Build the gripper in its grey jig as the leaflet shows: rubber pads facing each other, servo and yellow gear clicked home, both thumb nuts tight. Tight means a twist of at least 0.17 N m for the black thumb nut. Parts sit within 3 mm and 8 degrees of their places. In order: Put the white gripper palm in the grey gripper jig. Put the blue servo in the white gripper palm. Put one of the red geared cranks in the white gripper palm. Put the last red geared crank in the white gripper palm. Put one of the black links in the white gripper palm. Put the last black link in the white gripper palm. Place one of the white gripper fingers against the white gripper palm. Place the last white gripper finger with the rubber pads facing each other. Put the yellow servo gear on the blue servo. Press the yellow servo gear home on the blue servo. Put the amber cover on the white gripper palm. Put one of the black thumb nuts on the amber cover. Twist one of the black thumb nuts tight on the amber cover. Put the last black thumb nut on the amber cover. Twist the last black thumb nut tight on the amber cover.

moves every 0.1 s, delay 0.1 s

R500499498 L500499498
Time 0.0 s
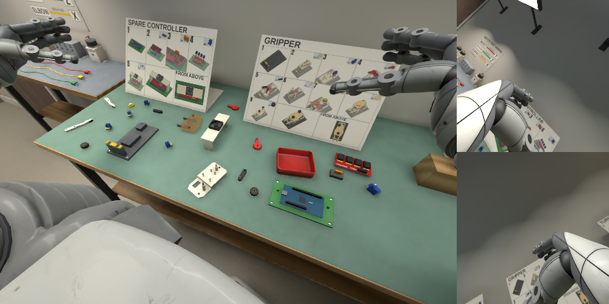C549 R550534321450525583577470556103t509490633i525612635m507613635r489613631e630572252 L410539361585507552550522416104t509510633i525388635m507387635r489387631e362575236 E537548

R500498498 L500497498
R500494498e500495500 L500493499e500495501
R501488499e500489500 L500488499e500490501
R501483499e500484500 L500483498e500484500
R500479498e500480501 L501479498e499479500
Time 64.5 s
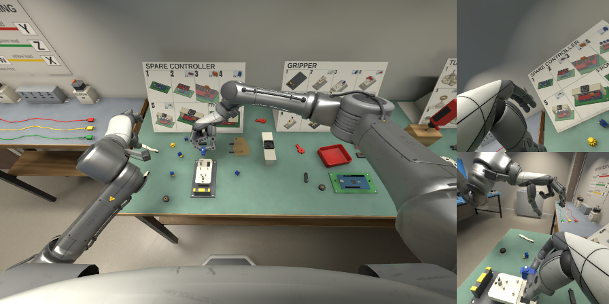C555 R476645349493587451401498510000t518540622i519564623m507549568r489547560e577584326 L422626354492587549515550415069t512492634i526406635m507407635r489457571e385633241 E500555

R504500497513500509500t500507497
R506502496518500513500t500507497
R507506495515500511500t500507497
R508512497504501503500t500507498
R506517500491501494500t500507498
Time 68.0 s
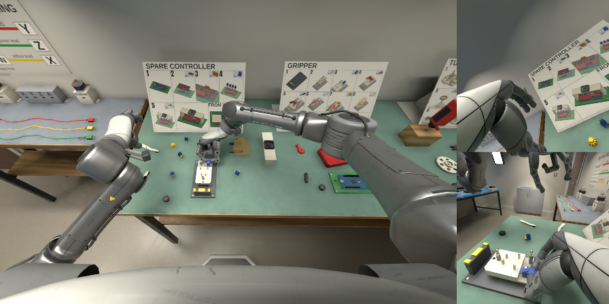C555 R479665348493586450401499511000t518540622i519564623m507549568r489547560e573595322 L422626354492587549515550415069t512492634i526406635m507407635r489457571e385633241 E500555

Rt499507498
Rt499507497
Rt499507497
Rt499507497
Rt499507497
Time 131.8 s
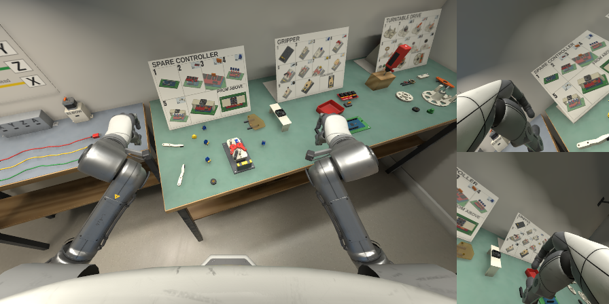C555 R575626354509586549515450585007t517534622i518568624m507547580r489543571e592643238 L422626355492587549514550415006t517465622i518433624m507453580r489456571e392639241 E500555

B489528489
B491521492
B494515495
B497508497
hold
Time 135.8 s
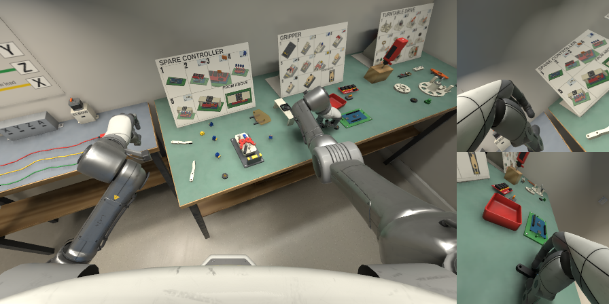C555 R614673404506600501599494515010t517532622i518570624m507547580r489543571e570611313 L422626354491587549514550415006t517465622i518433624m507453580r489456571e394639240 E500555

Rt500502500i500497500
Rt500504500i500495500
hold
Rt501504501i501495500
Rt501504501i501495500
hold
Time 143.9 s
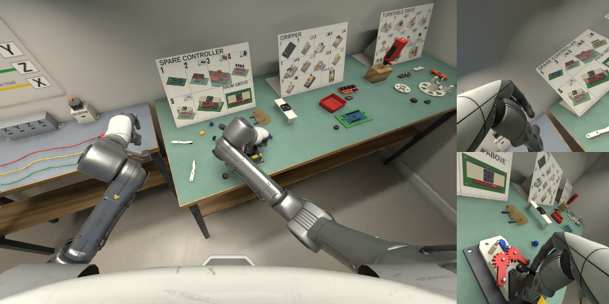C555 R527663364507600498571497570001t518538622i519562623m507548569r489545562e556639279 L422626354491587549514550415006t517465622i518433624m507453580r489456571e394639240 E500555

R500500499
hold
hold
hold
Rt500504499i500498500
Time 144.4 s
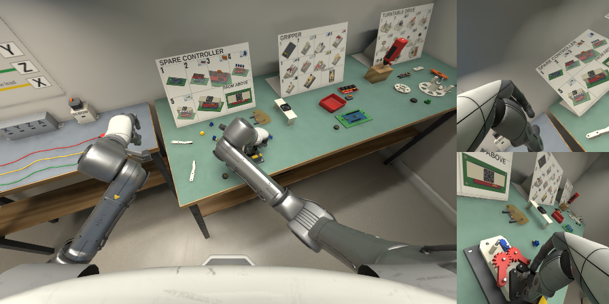C555 R527663364506600498571497570001t518538622i519562623m507548569r489545562e556639279 L422626354491587549514550415006t517465622i518433624m507453580r489456571e394639240 E500555

Rt500501500i500499500
Rt500499500i500500499
Ri500500499
Rt500499500i500501500
Rt500499500i500501500
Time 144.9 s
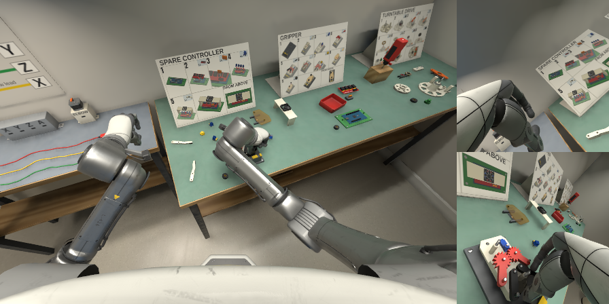C555 R527663364506600498571497570002t517537622i519563623m507548569r489545562e556639279 L422626354491587549514550414006t517465622i518433624m507453580r489456571e394639240 E500555

Rt500498500i500502500
hold
Rt500499500i500502500m500499503r500499503
Rm500499506r500499506
R501498499i499501500m500500507r500499506
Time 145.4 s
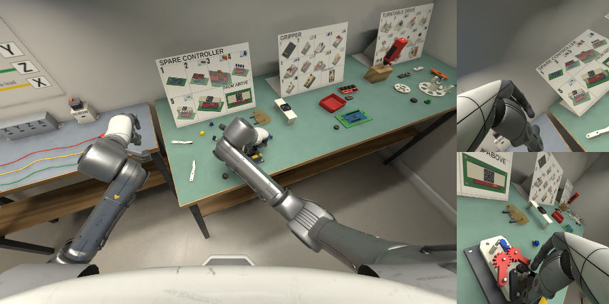C555 R527663364506600498571497570005t517535622i519565623m507548570r489545562e556639279 L422626354491587549514550414006t517465622i518433624m507453580r489456571e394639240 E500555

R501491499m500500507r500499506
R501483499
R502475498i500501500
R503471497m499500502r500500501
R505476495
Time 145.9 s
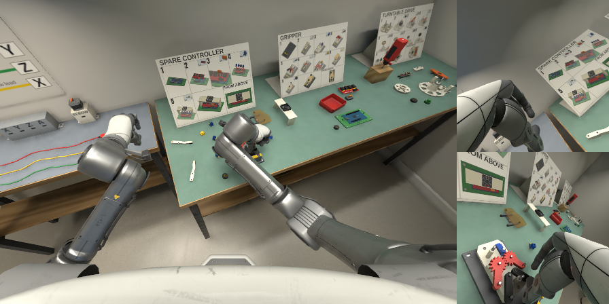C555 R527657364506600498571497570005t517535622i518567623m507547579r489543571e555638281 L422626354491587549514550415006t517465622i518433624m507453580r489456571e394639240 E500555

R506484494
R505492495
hold
hold
hold
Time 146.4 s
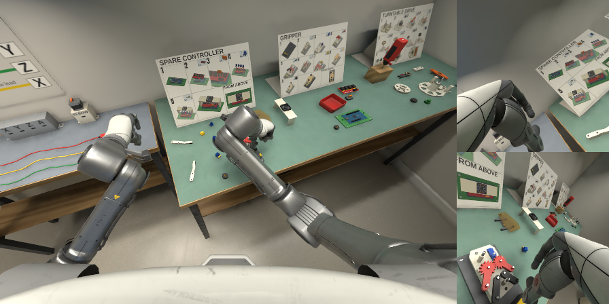C555 R528650362506600498571497570006t517535622i519567623m506547580r489543571e556638282 L422626354491587549514550414006t517465622i518433624m507453580r489456571e394639240 E500555

R509495497503497499500 L503505504498501500500t500503500i500497500
R519490495506493497500e527503494 L505512511495503499500
R532482492509489495500e543504489 L508520519491505499500
R540475490511485494500e554502484 L510527526487507499500
R548470488512482494500e563498479 L512534533484509498500
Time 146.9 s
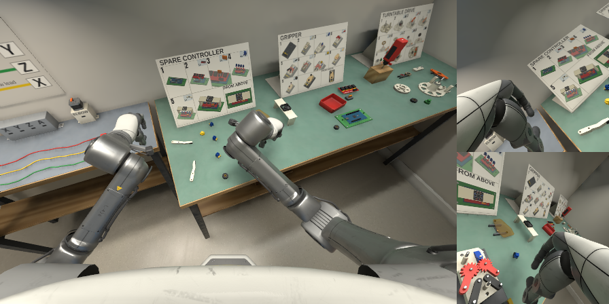C555 R540643360512599512560484579006t517535622i519567623m506547580r489543571e572639277 L424635362495592538509539408010t517468622i518430624m507453580r489456571e392637249 E500555

R553468487512480493500e571493473 L513538536483510498500
R557473486514480494500e579488460 L513540534484509499500
R558479486515480495500e582481447 L511539531485508500500
R552483486514481496500e573476444 L510535525488507500500
R542484489512484497500e559473449 L508528519491506500500
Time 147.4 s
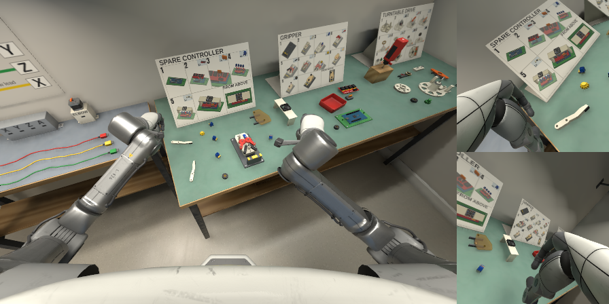C555 R565631355514592537530461587006t517535622i519567623m506547580r489543571e603634261 L430654377500599513496513401010t517468622i518430624m507453580r489456571e391632266 E500555

R529488492509489499500e541477461 L504521511495504500500
R519491494506493500500 L500515504
R509495497504496500500 L499509500500500499500
hold
L500499499
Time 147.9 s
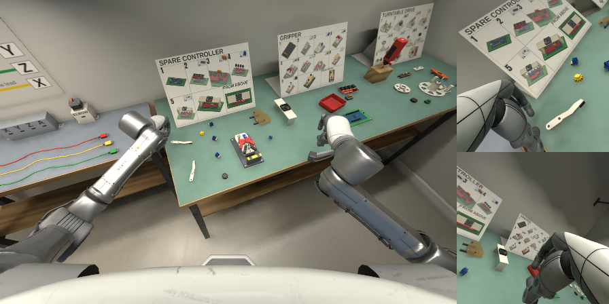C555 R576626353509587549515450585006t517535622i519567623m506547580r489543571e622624243 L431663381501600506491506401010t517468622i518430624m507453580r489456571e393630273 E500555

R500499499
L501500499
L507502498
L514505498
L521509498
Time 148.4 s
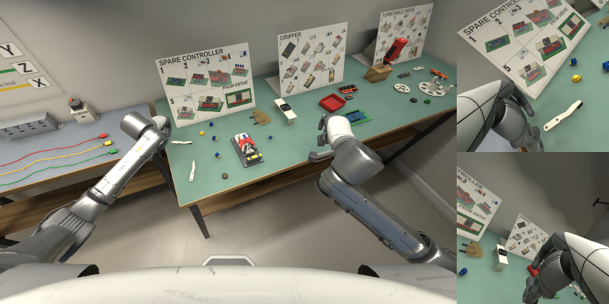C555 R576626353509587549515450585006t517535622i519567623m506547580r489543571e623624243 L434665381501600506491506401010t517468622i518430624m507453580r489456571e396631273 E500555

L526512498500500501500
L523514497
L517514497
L509513498
L503511499
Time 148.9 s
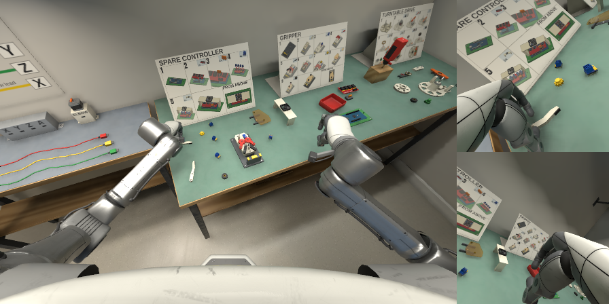C555 R576626353509587549515450585006t517535622i519567623m506547580r489543571e622624243 L444671380500600506491506401010t517468622i518430624m507453580r489456571e402634273 E500555

L500506499
hold
hold
Lt500499501i500502500
Lt500496501i500505500
hold
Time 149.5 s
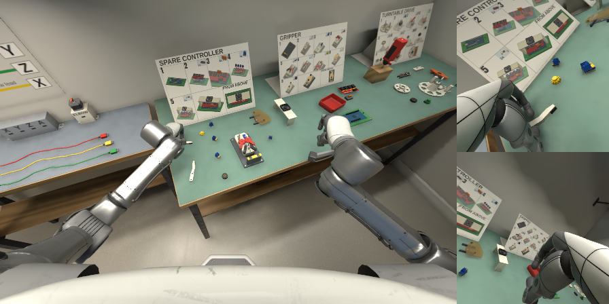C555 R576626353509587549515450585006t517535622i519567623m506547580r489543571e622624243 L444673380500600506491506401010t517468622i518431624m507453580r489456571e403635273 E500555

Lt501496500i501505500
Lt501495500i501505500
Li501505500
Lt501496500i500505500
Lt501496500i500505500
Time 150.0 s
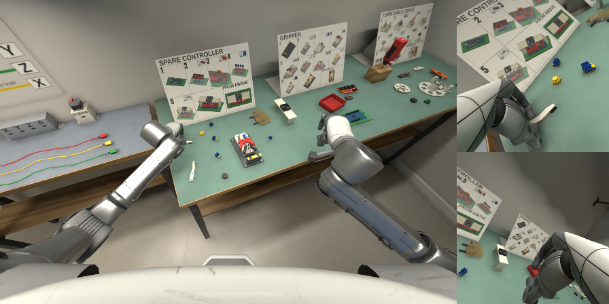C555 R576626353509587549515450585006t517535622i519567623m506547580r489543571e622624243 L444673380500600506491506401001t518462622i519438624m507453580r489456571e403635273 E500555

Lt500499500i500502499
Lt500496498i501505497m500500498r500500498
Lt500495498m500500496r500500497
Lt500495498i501506497r500500497
Lt500495499i501505498m500500496r500500497
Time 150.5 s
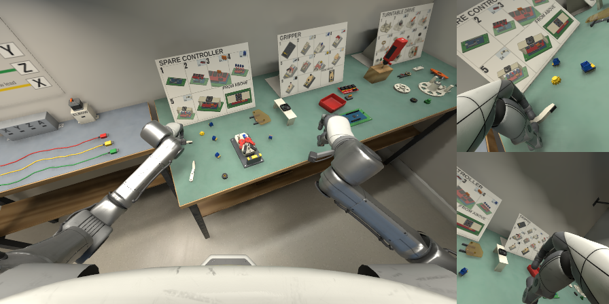C555 R576626353509587549515450585006t517535622i519567623m506547580r489543571e622624243 L444673380500600506491506401000t518461622i519439623m507453578r489456569e403635273 E500555

Lt500495499m500500497r500500497
Lt500495499m500500497r500500497
L499499498t500496499m500500497r500500497
L500492498
L503483498502502500500t500496499m500500497r500499497
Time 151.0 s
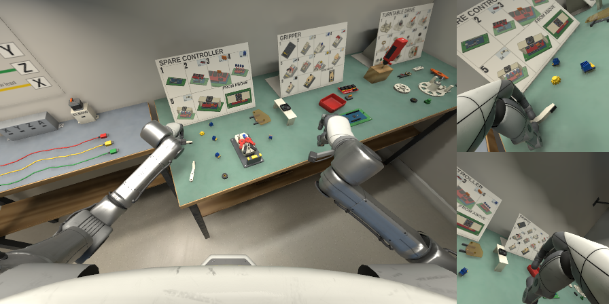C555 R576626353509587549515450585006t517535622i519567623m506547580r489543571e622624243 L444673380500600506491506401000t518461622i519439623m507453573r489456565e403635273 E500555

L516477495508508500500
L530478489513515500500t500495498m500499497r500499498
L544481485517521500500
L552483484519525500500t500495498r500499499
L555483484517526500500
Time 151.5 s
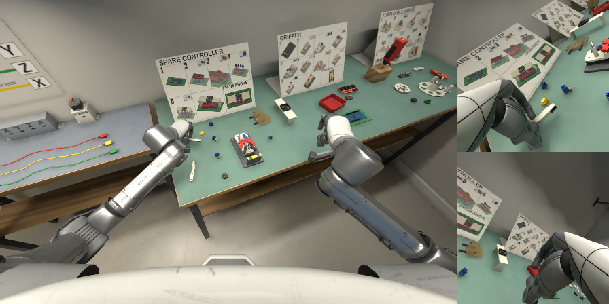C555 R576626353509587549515450585006t517535622i519567623m506547580r489543571e622624243 L462662376505596528464528411000t518461622i519439623m507452569r489455562e402637267 E500555

L554482485513526501500e492493510
L555483486508527502500e490486524
L556485486505527503500e492480535
L557489486501527505500
L558493487497527506500
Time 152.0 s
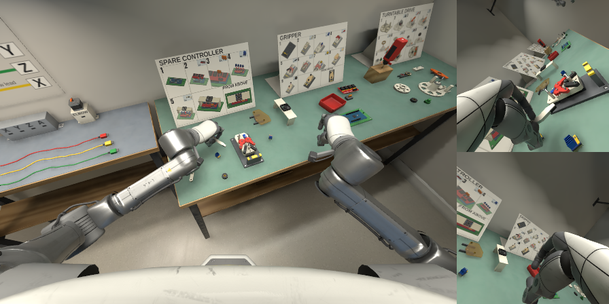C555 R576626353509587549515450585006t517535622i519567623m506547580r489543571e622624243 L488655369514592538430536438000t518461622i519439623m507452569r489454561e399632275 E500555

L557494488493527507500
L555494489490527509500
L554493490486526511500
L550493491483523512500
L540499493485519510500
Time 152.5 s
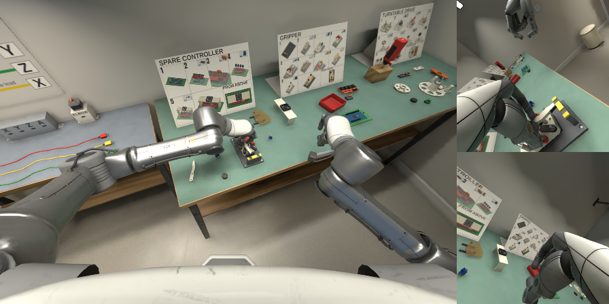C555 R576626353509587549515450585006t517535622i519567623m506547580r489543571e622624243 L518653363511598516405515474000t518461622i519439623m507452569r489454561e407612306 E500555

L527507494489513508500
L512512496494507504500
L503511498
L498506499
hold
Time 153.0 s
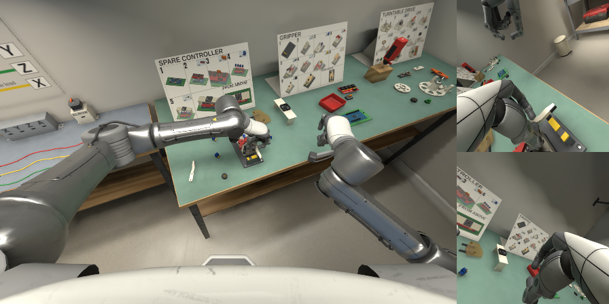C555 R576626352509587549515450585006t517535622i519567623m506547580r489543571e622624242 L527658360503600501401503488000t518461622i519439623m507452569r489454561e422600319 E500555

hold
L500499499499500500500
L499499500497499498500
L498499501496499497500
L498500501497499498500
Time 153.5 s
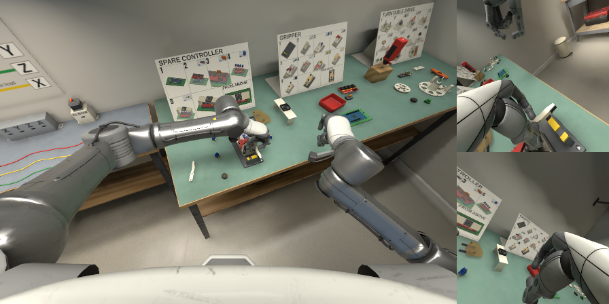C555 R576626352509587549515450585006t517535622i519567623m506547580r489543571e622624242 L527658361504600498401504487000t518461622i519439623m507452569r489454561e422601319 E500555

L498501500498500499500
L499503499t500495498
L499503499t500495498
L499502498t500495498
L499501498t500495499
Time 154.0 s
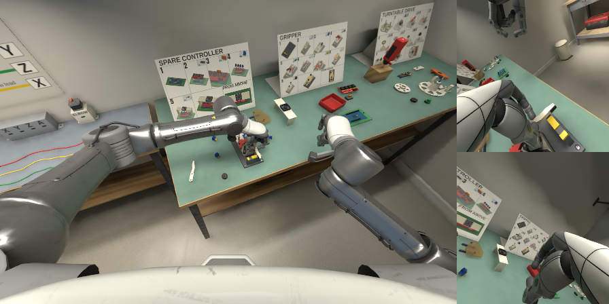C555 R576626352509587549515450585006t517535622i519567623m506547580r489543571e622624242 L527659361506600496401505487000t518461622i519439623m507452569r489454561e422601319 E500555

R499499499 L500501498t500495499
Lt500495499
L500500498t500495498
Lt500495498
L499499498t500495498
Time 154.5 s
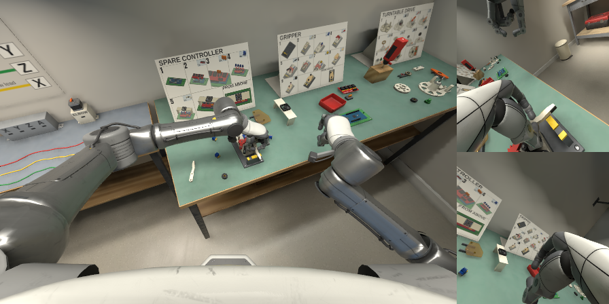C555 R576626352509587549515450585006t517535622i519567623m506547580r489543571e622624242 L527660360506600496401505487000t518461622i519439623m507452569r489454561e423602319 E500555

L498499498t500495498
L497500499t500495498
Lt500495498
Lt500495498
L499500500t499495499
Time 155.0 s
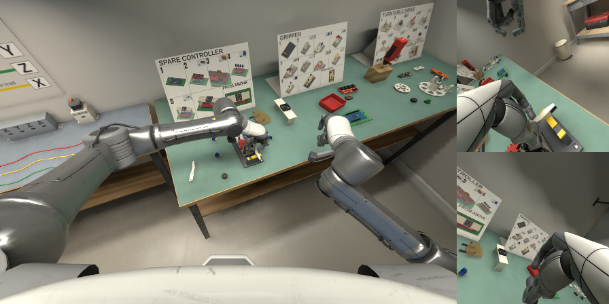C555 R576626352509587549515450585006t517535622i519567623m506547580r489543571e622624242 L526660360506600496401505487000t518460622i519439623m507452569r489454561e422602319 E500555

L500500500t499495499
Lt499495498
L500499499t500495498
Lt500495498
L500500499501500500500t499495498
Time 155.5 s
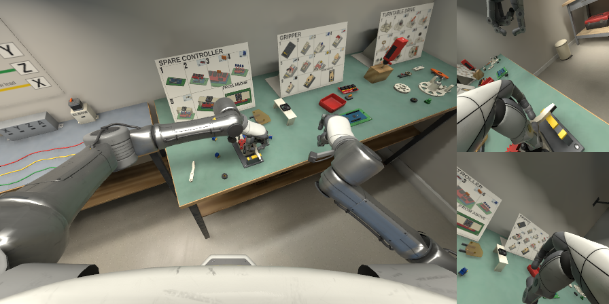C555 R576626352509587549515450585006t517535622i519567623m506547580r489543571e622624242 L527661361506600496401505487000t518461622i519439623m507452569r489454561e423602319 E500555

L499501499502500500500t499495498
L498501498502500500500t499495498
L498501497502500500500t499495498
L499501498502500501500t499495499
L500501500t499495499
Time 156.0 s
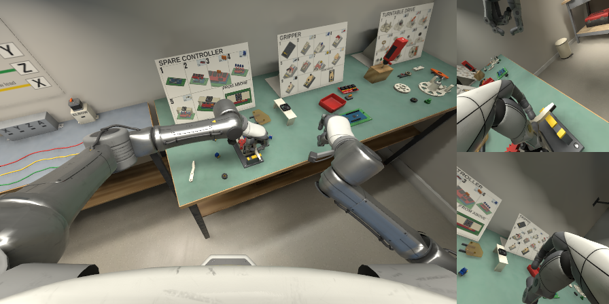C555 R576626352509587549515450585006t517535622i519567623m506547580r489543571e622624242 L527662361505600499401505487000t518460621i519439623m507452569r489454561e422603318 E500555

L501501501t499495499
L501501501t499495499
Lt499495498
L498499498t499495498
Lt499495498
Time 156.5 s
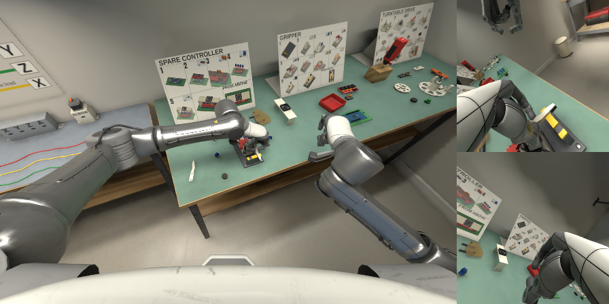C555 R576626353509587549515450585006t517535622i519567623m506547580r489543571e622624242 L527662361505600499401504487000t518461622i519439623m507452569r489454561e423603318 E500555

Lt499495499
Lt499495499
Lt499495498
Lt499495498
Lt499495498
Lt499495498
L498499498t499495499
Lt499495499i501505499
Lt499495499
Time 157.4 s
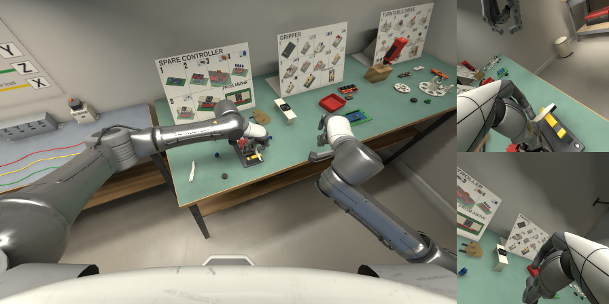C555 R576626352509587549515450585006t517535622i519567623m506547580r489543571e622624242 L527662361505600499401504487000t518460622i519439623m507452569r489454561e423603318 E500555

Lt499496498
Lt499496498
Lt499498499i500503499
Lt500500501i500501500
Lt500501500i500499500
Lt500501500
Lt500501500i500499500
Lt500502500i500499500
Lt499504500i499496499
Lt500503500i500496499
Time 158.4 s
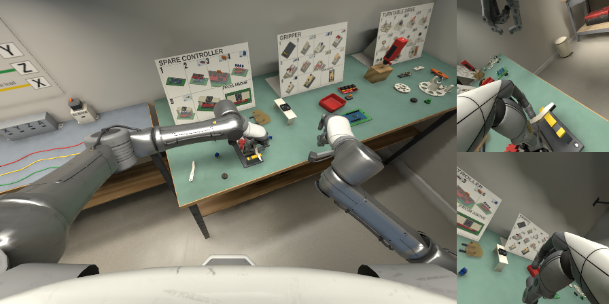C555 R576626352509587549515450585006t517535622i519567623m506547580r489543571e622624242 L527662361505600499401504487003t517463622i519435624m507452569r489454561e423603318 E500555

Lm500500501r500500501
Li500499500m500501505r500501505
Lt500501500m500501508r500501506
Lm499501508r500501506
L499495499i499501500m499500506r500501505
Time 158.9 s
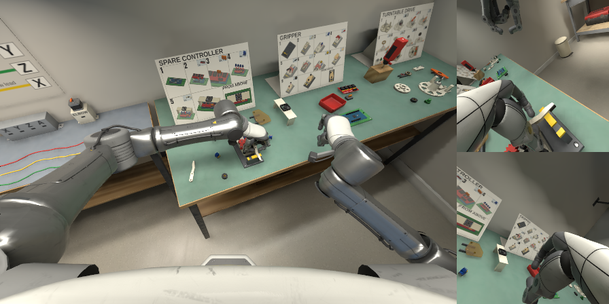C555 R576626352509587549515450585006t517535622i519567623m506547580r489543571e622624242 L527662361505600499401504487006t517465622i519432624m507453576r489455567e423603318 E500555

L499489499
L499482501m500500502r500501502
L498477503r500500501
L498477508r500500501
L497483516
